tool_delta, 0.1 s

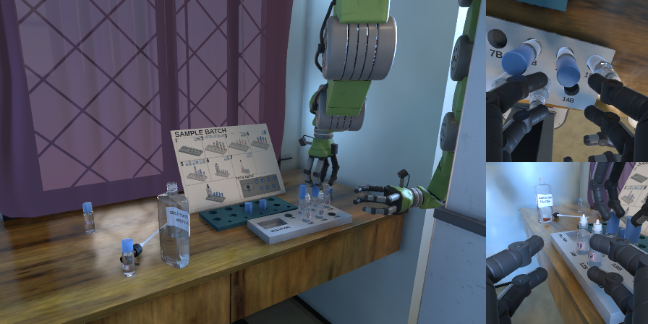R 366 356 934, -99 0 -15, -15 0 99, 43, tips 19 -29 146, 18 29 146, -18 29 146, -18 -29 146. L 257 328 1014, 3 100 4, 75 -5 66, 38, tips 18 27 147, 18 -27 146, -18 -27 146, -18 27 146. Base. Camera 1206, 0 25 97, 100 -1 0

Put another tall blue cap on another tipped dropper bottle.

R500500500t500499500i500500500m500500500r500500500 L512494472501499496499t500500500i500500500m500500500r500500500 B500500500
